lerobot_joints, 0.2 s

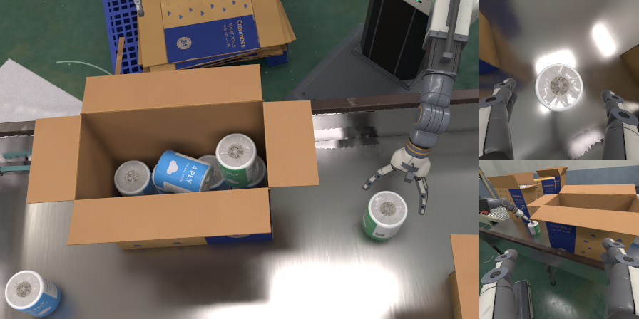R joints 32 96 192 67 -103 3, 644 -281 467, 31 86 -40, 93 -36 -3, 126, tips 0 -75 146, 12 74 147, -12 74 147. L joints 29 76 59 10 -46 76, 585 427 178, 51 14 -85, 32 -95 4, 126, tips 0 75 145, 12 -74 147, -12 -74 146. Torso joints 708. Camera 1153 542 1580, -25 -32 -91, -67 73 -7
{"right_j1.pos": 31.9, "right_j2.pos": 96.4, "right_j3.pos": 191.9, "right_j4.pos": 67.2, "right_j5.pos": -103.5, "right_j6.pos": 3.3, "right_grip.pos": 100, "right_thumb_x.pos": 0.0, "right_thumb_y.pos": -74.9, "right_thumb_z.pos": 145.6, "right_index_x.pos": 11.5, "right_index_y.pos": 73.6, "right_index_z.pos": 146.7, "right_middle_x.pos": -11.5, "right_middle_y.pos": 73.6, "right_middle_z.pos": 146.7, "left_j1.pos": 28.7, "left_j2.pos": 76.5, "left_j3.pos": 59.4, "left_j4.pos": 10.2, "left_j5.pos": -45.6, "left_j6.pos": 75.7, "left_grip.pos": 100, "left_thumb_x.pos": 0.0, "left_thumb_y.pos": 75.4, "left_thumb_z.pos": 145.2, "left_index_x.pos": 11.5, "left_index_y.pos": -74.1, "left_index_z.pos": 146.9, "left_middle_x.pos": -11.5, "left_middle_y.pos": -73.9, "left_middle_z.pos": 146.5, "t1.pos": 708.0}

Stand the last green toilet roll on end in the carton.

{"right_j1.pos": 31.9, "right_j2.pos": 96.4, "right_j3.pos": 191.9, "right_j4.pos": 67.2, "right_j5.pos": -103.5, "right_j6.pos": 3.3, "right_grip.pos": 100, "right_thumb_x.pos": 0.0, "right_thumb_y.pos": -74.9, "right_thumb_z.pos": 145.6, "right_index_x.pos": 11.5, "right_index_y.pos": 73.6, "right_index_z.pos": 146.8, "right_middle_x.pos": -11.5, "right_middle_y.pos": 73.6, "right_middle_z.pos": 146.8, "left_j1.pos": 28.5, "left_j2.pos": 74.1, "left_j3.pos": 72.0, "left_j4.pos": 10.5, "left_j5.pos": -43.2, "left_j6.pos": 75.3, "left_grip.pos": 96, "left_thumb_x.pos": 0.0, "left_thumb_y.pos": 70.1, "left_thumb_z.pos": 145.1, "left_index_x.pos": 11.5, "left_index_y.pos": -69.4, "left_index_z.pos": 146.8, "left_middle_x.pos": -11.5, "left_middle_y.pos": -69.2, "left_middle_z.pos": 146.4, "t1.pos": 707.9}
